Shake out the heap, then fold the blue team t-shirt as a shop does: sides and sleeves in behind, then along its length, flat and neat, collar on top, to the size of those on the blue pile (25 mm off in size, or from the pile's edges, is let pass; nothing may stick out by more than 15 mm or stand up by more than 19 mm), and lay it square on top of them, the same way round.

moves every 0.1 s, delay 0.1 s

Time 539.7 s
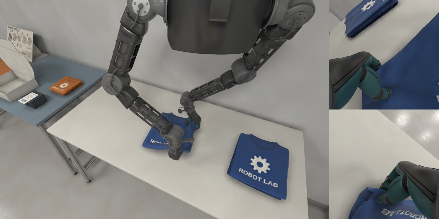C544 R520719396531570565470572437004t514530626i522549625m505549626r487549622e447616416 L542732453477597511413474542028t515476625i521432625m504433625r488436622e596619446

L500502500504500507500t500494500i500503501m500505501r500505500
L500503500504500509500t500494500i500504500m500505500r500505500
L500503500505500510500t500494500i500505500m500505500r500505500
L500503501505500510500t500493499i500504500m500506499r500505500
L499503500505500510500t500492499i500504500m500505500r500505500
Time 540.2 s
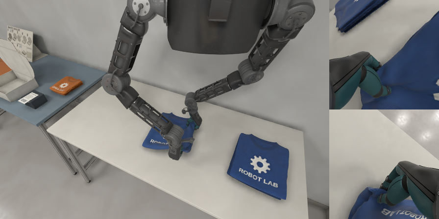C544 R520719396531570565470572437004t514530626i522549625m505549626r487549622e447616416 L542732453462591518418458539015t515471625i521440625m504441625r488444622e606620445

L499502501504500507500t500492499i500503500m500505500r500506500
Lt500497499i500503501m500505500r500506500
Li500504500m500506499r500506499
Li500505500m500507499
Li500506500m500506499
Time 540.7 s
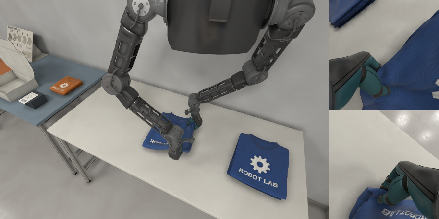C544 R520719396531570565470572437004t514530626i522549625m505549626r487549622e447616416 L541732453457588521421453538011t515472625i521445626m504447626r488451622e609620445

L500501500i500506500m500506499
Li500507499
Lt501485497i499507498m500504498r500501500
Lt503470491i498514494m501507496
Lt505458482i498521489m501511493
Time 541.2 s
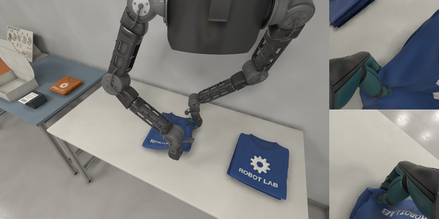C544 R520719396531570565470572437004t514530626i522549625m505549626r487549622e447616416 L541732453457588521421452538007t515471625i520449626m504450626r487452622e609620445

Lt506456479i498523488m501513492
hold
hold
Li497523488
Lm501514492
L501500500500500500500
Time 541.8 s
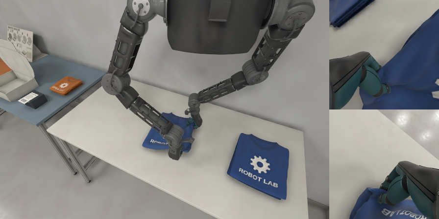C544 R520719396531570565470572437004t514530626i522549625m505549626r487549622e447616416 L541732453457588521421452538005t515469625i521449626m504450626r487452622e610620445

L502497499501500502500i497524488
R501499499 L503495499501500503500t505457480
R502499499 L504494498502500504500m503513493
R502499499 L504493499502500505500t505457479i497524488
R502499499 L504492498502500505500
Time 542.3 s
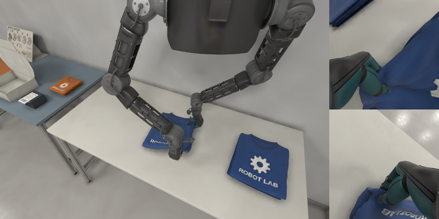C544 R521719396531570565470572437004t514530626i522549625m505549626r487549622e447616416 L542729453452584523424446537004t515469625i521449626m502451626r487452622e616619445

R502499499 L505491498503500505500t505457479i497525487
R502498499 L505491497503500506500e519495504
R503498498 L506491497503500506500e519494505
R504499498 L507490497503500506500
R503499498 L508490496502500506500
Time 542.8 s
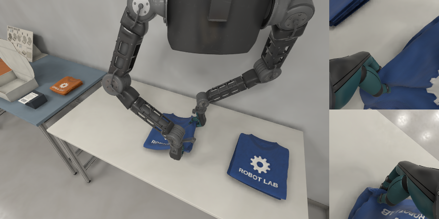C544 R522718395531570565470572437004t514530626i522549625m505549626r487549622e448616415 L545724452444578527430437533004t515469625i521450626m502451626r487453622e626617446

R504498498 L510491496502500505500
R504498499 L510491497502500505500
R505498498 L510491496502500505500
R504498497 L510491496503500505500
R504498497 L509492496502500505500
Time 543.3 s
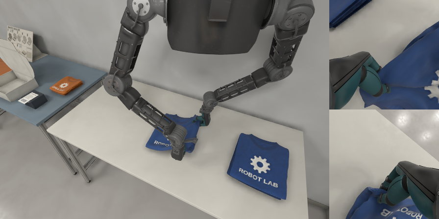C544 R524717394531570565470572437004t514530626i522549625m505549626r487549622e449616415 L550719450437571531436430531004t515469625i521450626m502451626r487453622e636614444

R503499498 L508493496502500504500
R503499499 L508494498502500503500
R502499499 L506496498501500503500
L503498499
hold
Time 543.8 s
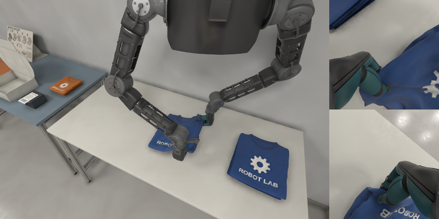C544 R526717393531570565470572437004t514530626i522549625m505549626r487549622e450617414 L553716449433567532439426529004t515469625i521450626m502451626r487453622e642611442

hold
hold
hold
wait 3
R500499500 L501500500502500503500
R501499499 L502500499503500506500
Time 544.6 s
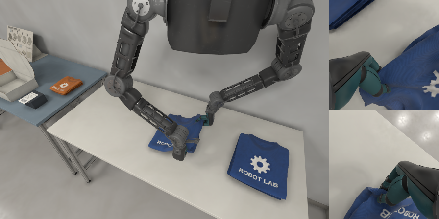C544 R526717393531570565470572437004t514530626i522549625m505549626r487549622e450617414 L553716449433567532440426529004t515469625i521450626m502451626r487453622e642611442

R502498499 L503499498504500508500
R502498499 L503499499504500509500
R502498499 L503499499505500510500
R502497499 L503499499506501511500
R503497498 L503499498506501512500e510499476
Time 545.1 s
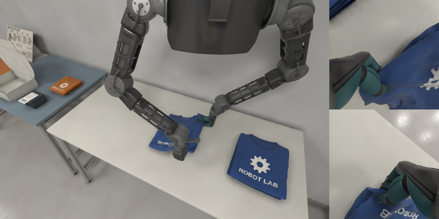C544 R527716393531570565470572437004t514530626i522549625m505549626r487549622e450617414 L554715449423551538454414522004t515469625i521450626m502451626r487453622e648610436

R502498498 L503499499506500512500
R503498499 L503499499506500511500
R502498500 L503499499505500510500
R502498499 L502500499504500509500
R501498499 L502500500504500507500
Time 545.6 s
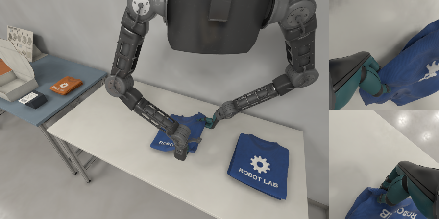C544 R528715392531570565470572437004t514530626i522549625m505549626r487549622e450617413 L555714448414531541472405514004t515469625i521450626m502451626r487453622e651610424

L501500499502500504500
hold
hold
hold
hold
hold
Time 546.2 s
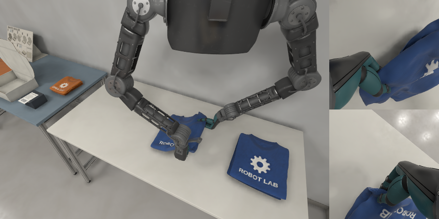C544 R528714392531570565470572437004t514530626i522549625m505549626r487549622e450617413 L555714448413528542475404512004t515469625i521450625m502451626r487453622e651610421

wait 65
R502499500 L502499500500500499500
R504498500 L505498501
R506498500 L507497501499500498500
R507498501 L507497501498500497500
R507497501 L507497502498500497500
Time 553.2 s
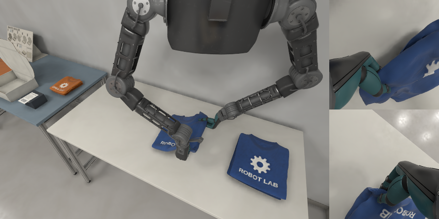C544 R530713392531570565470572437004t514530626i522549625m505549626r487549622e452617413 L558713448415531541472405514004t515469625i521450626m502451626r487453622e653609424

R508497501e504501496 L508497502499500497500
R509497500e504501495 L509497501499500497500
R509497499 L509496500498500497500
R508497501 L508496501498500497500
R507497501 L508497501498500497500
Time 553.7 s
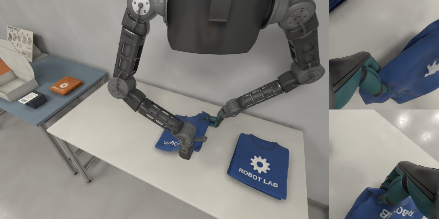C544 R535712393531570565470572437004t514530626i522549625m505549626r487549622e454618412 L562712449417538541466407517004t515469625i521450626m502451626r487453622e656606429

R505498501 L506498500499500497500
R505498500 L505498501499500498500
hold
hold
hold
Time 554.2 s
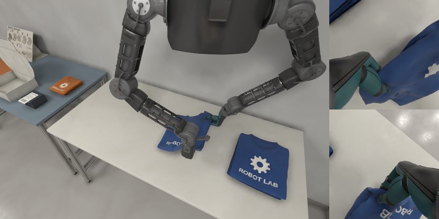C544 R537711393531570565470572437004t514530626i522549625m505549626r487549622e455618412 L564711449418541540463409518004t515469625i521450626m502451626r487453622e658604431

hold
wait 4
B502505500
B507518500
B513533500
B517545501
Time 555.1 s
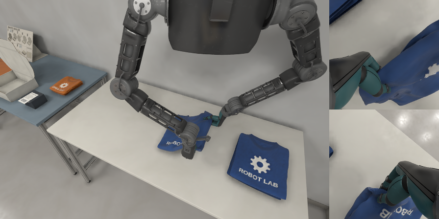C544 R540711391531570565470572437004t514530626i522549625m505549626r487549622e462618409 L568711447418541540464409518004t515469625i521450626m502451626r487453622e664604427

B520552501
B521554501
B519551501
B516543501
B512531500
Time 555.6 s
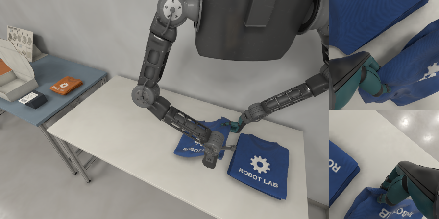C544 R565711379531570565470572437004t514530626i522549625m505549626r487549622e483618398 L593711435418541540463409518004t515469625i521450626m502451626r487453622e686604418

B507516500
hold
hold
hold
hold
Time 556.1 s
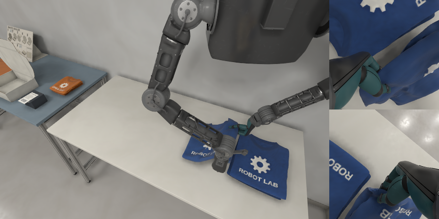C544 R573711375531570565470572437004t514530626i522549625m505549626r487549622e491618394 L600711431418541540463409518004t515469625i521450626m502451626r487453622e694604413

hold
hold
hold
hold
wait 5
B503508500
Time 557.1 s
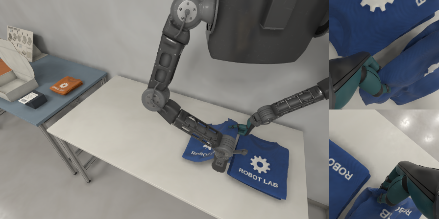C544 R573711375531570565470572437004t514530626i522549625m505549626r487549622e491618394 L600711431418541540463409518004t515469625i521450626m502451626r487453622e694604413

B508521500
B514536500
B518547500
B520553500
B520553500
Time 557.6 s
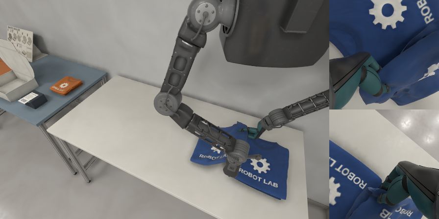C544 R591711366531570565470572437004t514530626i522549625m505549626r487549622e510618385 L619711423418541540463409518004t515469625i521450626m502451626r487453622e712604405

B518546500
B514535500
B508521500
hold
hold
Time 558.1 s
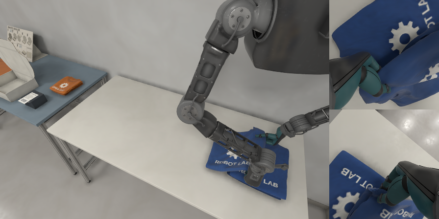C544 R607711359531570565471572437004t514530626i522549625m505549626r487549622e525618377 L635711415418541540463409518004t515469625i521450626m502451626r487453622e728604397

hold
hold
hold
hold
hold
hold
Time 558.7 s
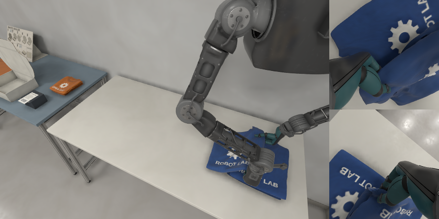C544 R606711359531570565470572437004t514530626i522549625m505549626r487549622e525618378 L634711415418541540463409518004t515469625i521450626m502451626r487453622e727604397

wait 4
B501501500
B504510500
B509524500
B514536500
B515538500
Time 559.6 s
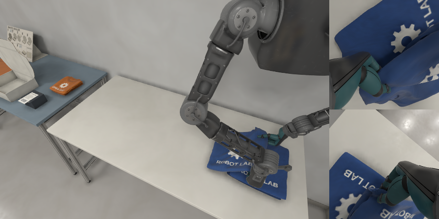C544 R614711355531570565470572437004t514530626i522549625m505549626r487549622e533618374 L642711411418541540463409518004t515469625i521450626m502451626r487453622e735604393

B512530500
B506515500
hold
hold
hold
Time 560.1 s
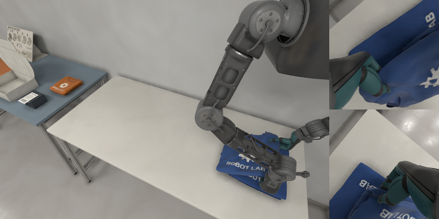C544 R622711351531570565470572437004t514530626i522549625m505549626r487549622e541618370 L650711407418541540463409518004t515469625i521450626m502451626r487453622e743604389

hold
hold
hold
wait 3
R502501499 L502501499500500499500
R504501498 L504501498499500498500
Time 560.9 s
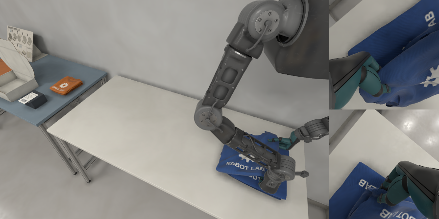C544 R622711351531570565470572437004t514530626i522549625m505549626r487549622e541618370 L650711407418541540463409518004t515469625i521450626m502451626r487453622e743604389

R505502497 L506502497499500498500
R505502497 L507502497498500497500
R506502497 L507503495498500497500
R507502497499501500500 L508502497498500497500
R507503496 L508503496498500496500
